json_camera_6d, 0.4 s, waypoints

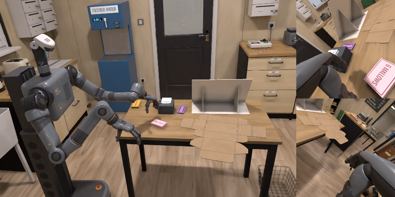R -105 217 1234, 8 89 44, 99 -3 -12, 96, tips 17 -13 122, 29 106 123, 6 107 125, -18 107 121. L 30 80 1711, 8 89 44, -78 33 -53, 71, tips 16 -3 124, 28 -91 125, 6 -90 125, -16 -90 121. Base. Camera 1725, -8 -89 -44
{"right": {"position": [-0.105, 0.217, 1.234], "rotation": [0.091, -0.448, 0.889, 0.992, -0.035, -0.119], "gripper": 0.096, "thumb": [0.017, -0.013, 0.122], "index": [0.029, 0.106, 0.123], "middle": [0.006, 0.107, 0.125], "ring": [-0.018, 0.107, 0.121]}, "left": {"position": [0.030, 0.080, 1.711], "rotation": [0.620, 0.304, -0.723, -0.781, 0.329, -0.531], "gripper": 0.071, "thumb": [0.016, -0.003, 0.124], "index": [0.028, -0.091, 0.125], "middle": [0.006, -0.090, 0.125], "ring": [-0.016, -0.090, 0.121]}, "base": [0.000, 0.000, 0.000]}

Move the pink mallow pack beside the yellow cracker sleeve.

{"right": {"position": [-0.105, 0.217, 1.234], "rotation": [0.090, -0.449, 0.889, 0.992, -0.035, -0.118], "gripper": 0.096, "thumb": [0.017, -0.013, 0.122], "index": [0.029, 0.106, 0.124], "middle": [0.006, 0.107, 0.125], "ring": [-0.018, 0.107, 0.121]}, "left": {"position": [0.071, 0.108, 1.635], "rotation": [0.784, 0.212, -0.583, -0.615, 0.395, -0.683], "gripper": 0.071, "thumb": [0.016, -0.003, 0.124], "index": [0.028, -0.090, 0.125], "middle": [0.006, -0.091, 0.125], "ring": [-0.017, -0.090, 0.121]}, "base": [0.000, 0.000, 0.000]}
